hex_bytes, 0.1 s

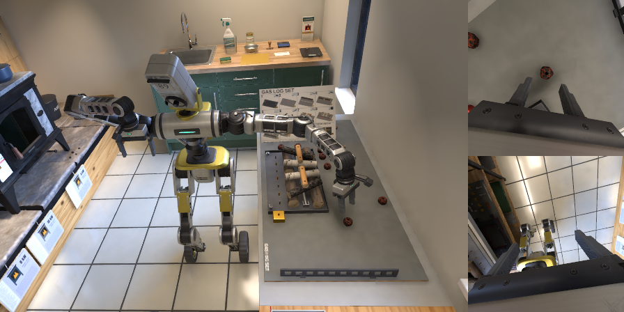R -444 697 1001, 0 100 0, -100 0 5, 110. L 369 934 871, 13 98 -14, -76 0 -65, 55. Base. Camera 1037, -5 60 80, 100 9 0

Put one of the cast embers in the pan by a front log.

8008008008008008000007F67FD84D800800800810800800800
